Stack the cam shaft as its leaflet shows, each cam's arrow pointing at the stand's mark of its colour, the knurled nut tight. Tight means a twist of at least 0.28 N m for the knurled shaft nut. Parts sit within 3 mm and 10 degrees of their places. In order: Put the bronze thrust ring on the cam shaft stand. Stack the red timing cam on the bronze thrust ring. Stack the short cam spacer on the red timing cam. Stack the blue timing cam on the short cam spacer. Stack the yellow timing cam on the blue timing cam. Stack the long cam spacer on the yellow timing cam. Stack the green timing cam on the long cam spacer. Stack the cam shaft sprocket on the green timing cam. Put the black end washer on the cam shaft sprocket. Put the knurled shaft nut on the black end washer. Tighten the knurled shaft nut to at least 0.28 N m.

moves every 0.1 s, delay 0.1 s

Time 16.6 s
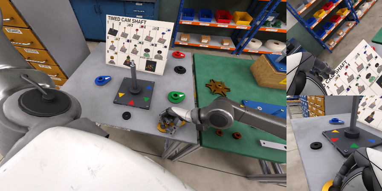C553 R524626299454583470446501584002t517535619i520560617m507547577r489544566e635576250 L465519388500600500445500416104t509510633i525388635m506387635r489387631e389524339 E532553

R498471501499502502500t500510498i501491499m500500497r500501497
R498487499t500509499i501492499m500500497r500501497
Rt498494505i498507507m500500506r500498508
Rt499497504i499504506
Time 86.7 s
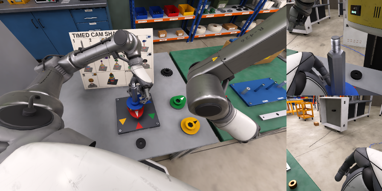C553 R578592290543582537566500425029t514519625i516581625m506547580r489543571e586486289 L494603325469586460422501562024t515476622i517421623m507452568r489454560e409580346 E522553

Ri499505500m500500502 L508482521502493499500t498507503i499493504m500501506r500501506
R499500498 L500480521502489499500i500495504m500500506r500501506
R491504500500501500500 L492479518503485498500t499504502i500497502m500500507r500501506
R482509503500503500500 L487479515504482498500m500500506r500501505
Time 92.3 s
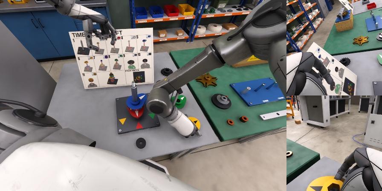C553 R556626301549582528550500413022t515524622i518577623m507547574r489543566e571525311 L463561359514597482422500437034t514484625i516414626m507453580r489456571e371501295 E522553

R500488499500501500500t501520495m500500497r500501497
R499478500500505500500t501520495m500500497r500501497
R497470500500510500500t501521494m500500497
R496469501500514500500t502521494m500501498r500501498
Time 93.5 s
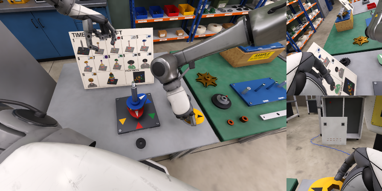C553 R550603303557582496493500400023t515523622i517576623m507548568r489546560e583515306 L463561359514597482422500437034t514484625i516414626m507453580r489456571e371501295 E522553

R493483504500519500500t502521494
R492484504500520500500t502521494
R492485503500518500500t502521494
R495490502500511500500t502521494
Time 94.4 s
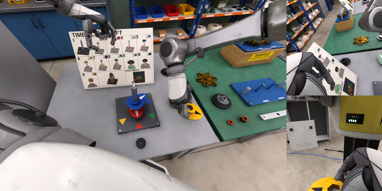C553 R546596305552582477460500409023t515523622i517576623m507548568r489546560e589514303 L463561359514597482422500437034t514484625i516414626m507453580r489456571e371501294 E522553

R498494499501505500500t502521494
R495489502501512500500t502521494
R492485504500517500500t502521494
R491484504500519500500t502521494
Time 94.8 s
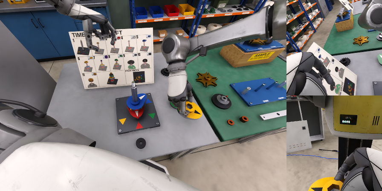C553 R544593306549582472450500414023t515523622i517576623m507548568r489546560e590513303 L463561359514597482422500437034t514484625i516414626m507453580r489456571e371501294 E522553

R491484504500520501500t502521494
R491484504500520501500t502521494
R491485505500520500500t502521494e510494494
R491485505500519500500t502521494e508493494
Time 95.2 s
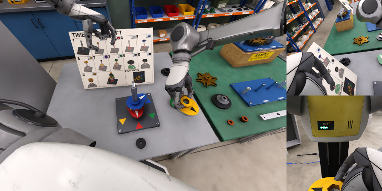C553 R540587308539582458427500431023t515523622i517576623m507548568r489546560e595512300 L463561359514597482422500437034t514484625i516414626m507453580r489456571e371501294 E522553

R491485504501519500500t502521494
R490486504501519500500t502521494 L500499498
R490485504500520501500t502521494
R490486504500520501500t502521494
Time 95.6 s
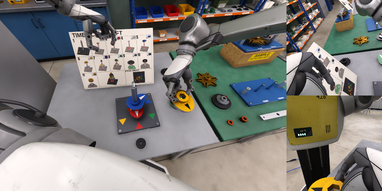C553 R535582310526582450411500454023t515523622i517576623m507548568r489546560e599509297 L463561359514597482422500437034t514484625i516414626m507453580r489456571e371501295 E522553

R491486504500520500500t502521494
R490486504500519500500t502521494
R489486504501519501500t502521494
R489487504501520501500t502521494
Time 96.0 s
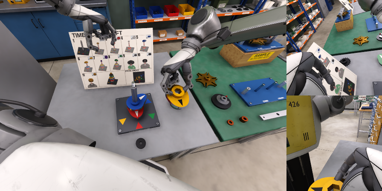C553 R530577312511582444402500481023t515523622i517576623m507548568r489546560e604507292 L463561359514597482422500437034t514484625i516414626m507453580r489456571e371501295 E522553

R490488504500520500500t502521494
R490488504500520500500t502521494
R489488504501519501500t502521494
R488488503501519501500t502521494
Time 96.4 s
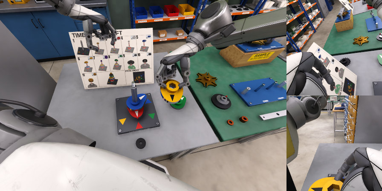C553 R525573315495582443400500510023t515523622i517576623m507548568r489546560e609503287 L463561359514597482422500437034t514484625i516414626m507453580r489456571e371501295 E522553

R488488503500520500500t502521494
R488489503500520500500t502521494
R488489503501520500500t502521494
R488490503501520501500t502521494
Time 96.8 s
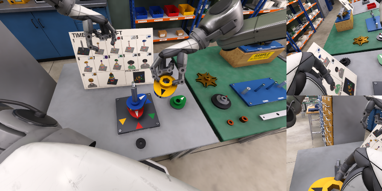C553 R519569317479582447407500537023t515523622i517576623m507548568r489546560e612499282 L463561359514597482422500437034t514484625i516414626m507453580r489456571e371501295 E522553

R488490503501519501500t502521494
R487491503500519500500t502521494
R487491503500519500500t502521494
R488492503501518500500t502521494
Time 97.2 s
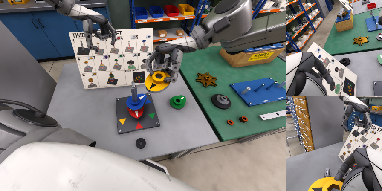C553 R513566319465582455421501562023t515523622i517576623m507548568r489546560e614495277 L463561359514597482422500437034t514484625i516414626m507453580r489456571e371501295 E522553

R490493502501515500500t502521494
R493495500501511500500t502521494
R497496500501506500500t502521494
Rt502521494
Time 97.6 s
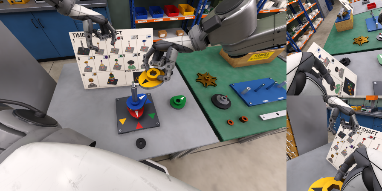C553 R508565321457582463435500576023t515523622i517576623m507548568r489546560e613490275 L463561360514597482422500437034t514484625i516414626m507453580r489456571e371501295 E522553

Rt502521494
R500498498t502521494
Rt502521494
R495498498500500501500t502521494
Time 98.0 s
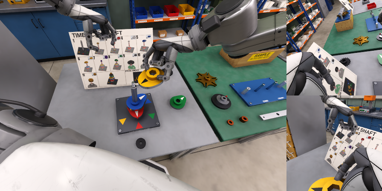C553 R508565321457583464435500576023t515523622i517576623m507548568r489546560e612490274 L463561360514597482422500437034t514484625i516414626m507453580r489456571e371501295 E522553

R486499498499499502500t502521494
R477501499498499502500t502521494
R471501499497499502500t502521494
R470503499498498502500t502521494
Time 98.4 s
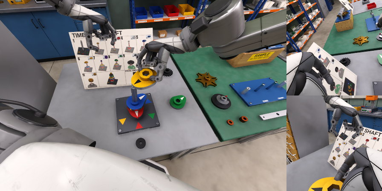C553 R501565321456581461434500575023t515523622i517576623m507548568r489546560e609491279 L463561360514597482422500437034t514484625i516414626m507453580r489456571e371501295 E522553

R473507498498498503500t502521494
R482512498t502521494
R493518499t502521494
R499518499t502521494
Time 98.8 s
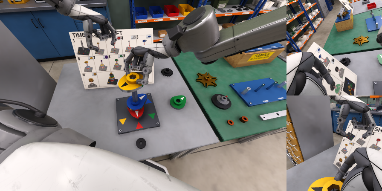C553 R491570321455578458433501574023t515523622i517576623m507548568r489546560e603496287 L463561359514597482422500437034t514484625i516414626m507453580r489456571e371501295 E522553

R501515499t502521494
R501510498t502521494
R501508498t502521494
R501506498t502521494
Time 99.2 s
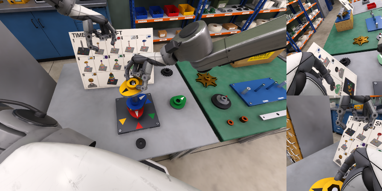C553 R491577321454578458433500574023t515523622i517576623m507548568r489546560e604502290 L463561359514597482422500437034t514484625i516414626m507453580r489456571e371501295 E522553

Rt502521494
Rt502521494
Rt502521494
Rt502521494
R500504498t502521494
R500515499t502521494
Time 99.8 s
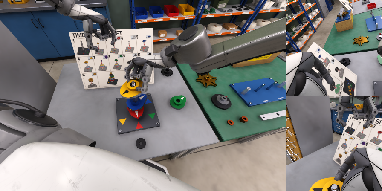C553 R491578321454578458433500574023t515523622i517576623m507548568r489546560e604504291 L463561359514597482422500437034t514484625i516414626m507453580r489456571e371501295 E522553

R500529499t502521495
R500540499t502521495
R500538499t502521495
R500529498t502521494
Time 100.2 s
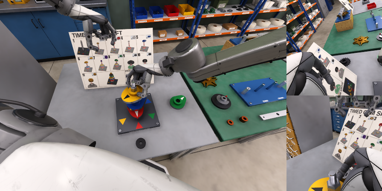C553 R491589322454578458433500574023t515523622i517576623m507548568r489546560e604513295 L463561359514597482422500437034t514484625i516414626m507453580r489456571e371501295 E522553

R500516498t502521494
Rt502521494
Rt502521494
Rt502521494
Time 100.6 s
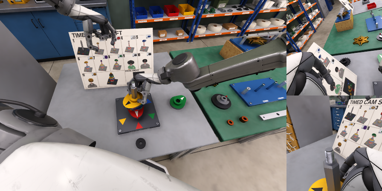C553 R491598322454578458433500574023t515522622i517576623m507548568r489546560e605521298 L463561359514597482422500437034t514484625i516414626m507453580r489456571e371501294 E522553

Rt502521494
R500500498t501511498i502489497
R500499498t500500501i500499500
R504496502t500499500i500501500
R510493507
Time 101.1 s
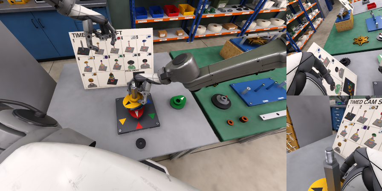C553 R491598322454578458433500574025t515521623i517577624m507548568r489546560e605521298 L463561359514597482422500437034t514484625i516414626m507453580r489456571e371501295 E522553

R517490513t500500499i500500499
R520488516t500499500i500501500m500500501r500500501
R523487516t499495502i499506501m500499506r500498505
R526486515t499494504i499508503m500498508r501497507
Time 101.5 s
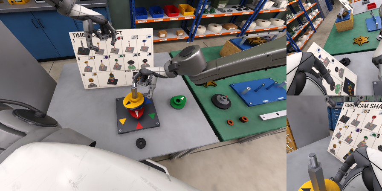C553 R498594328454578458433500574026t515520622i517578623m507548568r489546561e608518295 L463561359514597482422500437034t514484625i516414626m507453580r489456571e371501295 E522553

R533485512501500499500t499496503m500498508r500497507
R541483508501499498500t500499501m500500506r500499506
R548483504502499498500m500501504e523486475
R551484501502499498500m500501503e525489473
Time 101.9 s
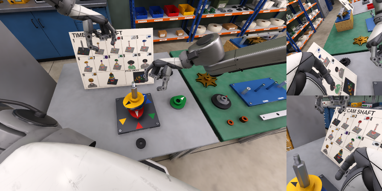C553 R513588332455580459432500574033t514516625i516585626m507546578r489543569e614512288 L463561359514597482422500437034t514484625i516414626m507453580r489456571e371501295 E522553

R551488499501499498500r500500501
R550493498501499498500
R543500497501499498500
R531507497
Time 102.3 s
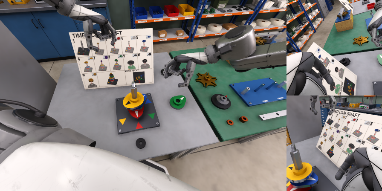C553 R534584332458582461432500573033t514516625i516585626m507547580r489543571e624508276 L463562360514597482422500437034t514484625i516414626m507453580r489456571e371501295 E522553

R518509498500499499500
hold
hold
hold
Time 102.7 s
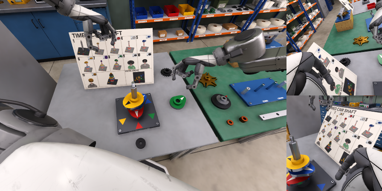C553 R540587332459582461432500573033t514516625i516585626m507547580r489543571e628510272 L463562360514597482422500437034t514484625i516414626m507453580r489456571e371501295 E522553

hold
hold
hold
R501495499e500497501 L500495498e499498502
R501487498e500489501 L500487498e499491502
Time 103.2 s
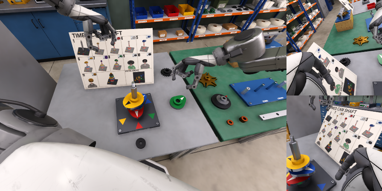C553 R540587332459582461431500573033t514516625i516585626m507547580r489543571e627510272 L463562360514597482422500437034t514484625i516414626m507453580r489456571e371501295 E522553

R500479498e500481500 L500478498e499483502
R500474498e499477500 L500473498e499481502
R500472499e499476500 L500472498e499482502
R501476499e500479500 L500476498e499483502
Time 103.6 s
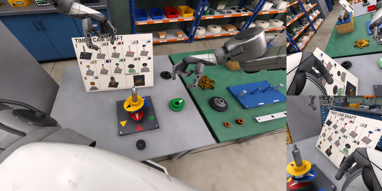C553 R540585331459582461431500573033t514516625i516585626m507547580r489543571e627510272 L463560360514597482422500437034t514484625i516414626m507453580r489456571e371502295 E522553

R501479499e500481501 L500478498e499483502
R501481499e500482501 L500481498e499484503
R501480499e500482501 L500481498e498484503
R500481498e500482502 L500481497e499483503
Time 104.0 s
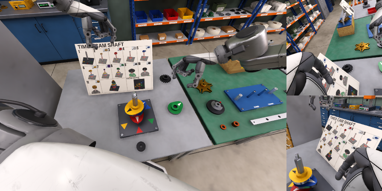C553 R540585332459582461431500573033t514516625i516585626m507547580r489543571e627509272 L463560360514597482422500437034t514484625i516414626m507453580r489456571e371502294 E522553

R500484498e500484503 L500483498e499482503
Re500492503 L500491498e498490503
hold
hold
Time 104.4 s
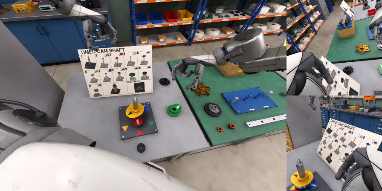C553 R540587332459582461431500573033t514516625i516585626m507547580r489543571e628510272 L463562360514597482422500437034t514484625i516414626m507453580r489456571e371501295 E522553

hold
hold
hold
B501500503
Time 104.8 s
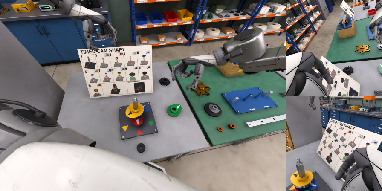C553 R540587331459582461431500573033t514516625i516585626m507547580r489543571e628509272 L463561360514597482422500437034t514484625i516414626m507453580r489456571e371501295 E522553

B502500510
B503500519
B503500527
B505499535
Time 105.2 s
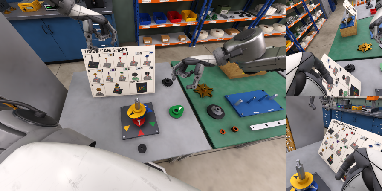C553 R540587332459582461431500573033t514516625i516585626m507547580r489543571e628509271 L463561360514597482422500437034t514484625i516414626m507453580r489456571e371501296 E522553

B506499543
B507499550
B508500557
B509500564
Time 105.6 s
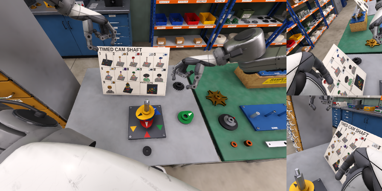C553 R540587332459582461431500573033t514516625i516585626m507547580r489543571e628509269 L463561360514597482422500437034t514484625i516414626m507453580r489456571e372501297 E522553

B510500569
B511499574
B511499578
B511499581
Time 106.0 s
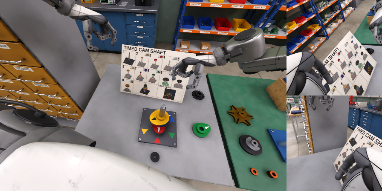C553 R540587331459582461431500573033t514516625i516585626m507547580r489543571e628509272 L463561360514597482422500437034t514484625i516414626m507453580r489456571e371501295 E522553

B512500583
B513500585
B513500586
B512499586
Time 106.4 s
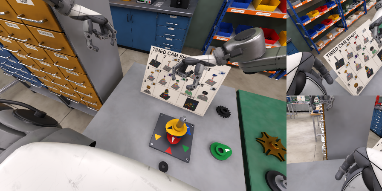C553 R540587331459582461431500573033t514516625i516585626m507547580r489543571e629509267 L463561360514597482422500437034t514484625i516414626m507453580r489456571e373501298 E522553

B512499585
B512499583
B512500581
B511500577
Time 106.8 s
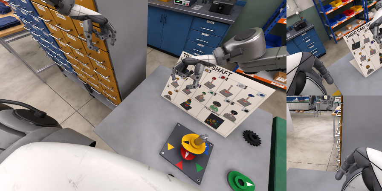C553 R540587331459582461431500573033t514516625i516585626m507547580r489543571e627509272 L463561360514597482422500437034t514484625i516414626m507453580r489456571e371501295 E522553

B510500573
B510499569
B509499563
B508499556
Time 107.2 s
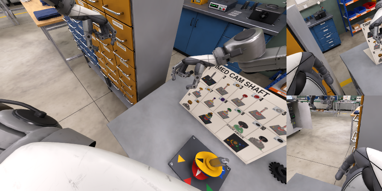C553 R540587331459582461431500573033t514516625i516585626m507547580r489543571e629509268 L463561360514597482422500437034t514484625i516414626m507453580r489456571e373501297 E522553

B507500549
B506500543
B505500535
B504499527
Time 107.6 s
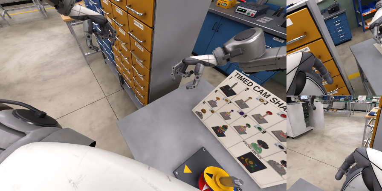C553 R540587331459582461431500573033t514516625i516585626m507547580r489543571e628509270 L463561360514597482422500437034t514484625i516414626m507453580r489456571e372501296 E522553

B503499519
B501500510
hold
hold
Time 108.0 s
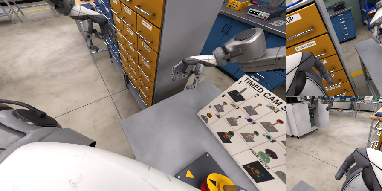C553 R540587331459582461431500573033t514516625i516585626m507547580r489543571e627509272 L463561359514597482422500437034t514484625i516414626m507453580r489456571e371501295 E522553

hold
hold
L500499498
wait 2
E494500
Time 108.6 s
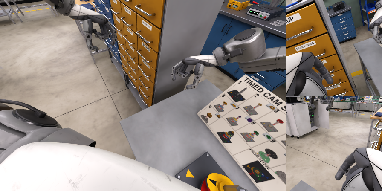C553 R540587331459582461431500573033t514516625i516585626m507547580r489543571e627509272 L463561360514597482422500437034t514484625i516414626m507453580r489456571e371501295 E522553

E475500
E446500
E412500
E382500
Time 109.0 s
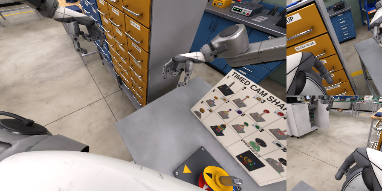C553 R528587336464582456423500564033t514516625i516585626m507547580r489543571e622509288 L448561354516597484431500428034t514484625i516414626m507453580r489456571e364501278 E515553

E359500
E346500
E343500
E350500
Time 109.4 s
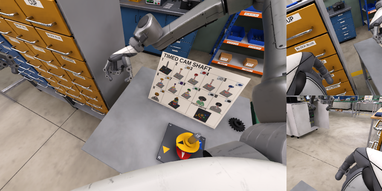C553 R475587337490582444402500519033t514516625i516585626m507547580r489543571e580509340 L396561315522597494474500403034t514484625i516414626m507453580r489456571e359501208 E486553

E368500
E394500
E427500
hold
